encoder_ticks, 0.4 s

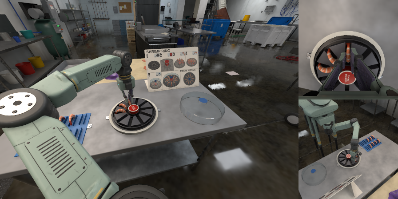R joints -48 112 87 92 68 92 -64, 754 -3 907, 0 0 -100, 33 -94 0, 12. Torso joints 573. Base. Camera 240 -18 1314, 76 -17 -63, -21 -98 0
1499,3322,3041,3092,2823,3093,1324,12,573,0,0,2048

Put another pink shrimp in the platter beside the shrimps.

1499,3320,3043,3095,2826,3089,1322,24,573,0,0,2048
